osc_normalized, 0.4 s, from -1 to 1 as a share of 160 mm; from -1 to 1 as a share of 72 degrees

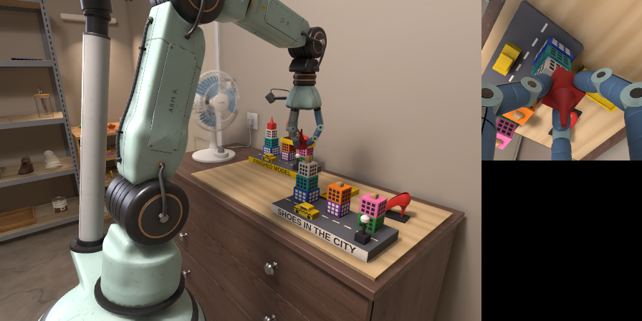R 414 25 1089, -1 1 -100, 99 10 -1, 25, tips 0 -18 146, 19 10 147, -20 11 147. Base. Camera -187 -481 1275, 58 76 -30, 79 -61 -1

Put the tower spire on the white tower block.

[0.093, -0.180, 0.037, 0.002, -0.003, -0.057, 0.86, 0.000, 0.000, 0.000, -0.006, 0.006, -0.001, 0.000, 0.000, 0.000, 0.000, 0.000, 0.000]
